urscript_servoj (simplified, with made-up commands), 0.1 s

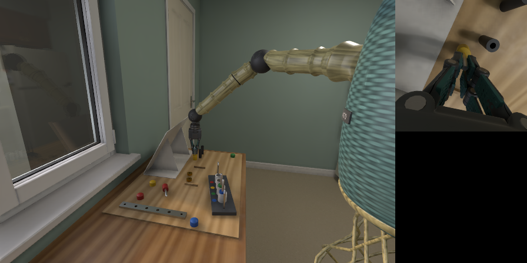R joints 100 42 31 68 -56 -47 -106, 831 -538 83, 0 0 -100, -92 -40 0, 9. Torso joints 823. Base. Camera 332 539 563, 39 -88 -28, -91 -41 1
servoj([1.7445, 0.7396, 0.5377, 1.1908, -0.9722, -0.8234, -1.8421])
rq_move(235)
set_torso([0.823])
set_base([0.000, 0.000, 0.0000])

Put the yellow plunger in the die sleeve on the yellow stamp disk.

servoj([1.7513, 0.7399, 0.5342, 1.1997, -0.9748, -0.8220, -1.8356])
rq_move(255)
set_base([0.000, 0.000, -0.0001])
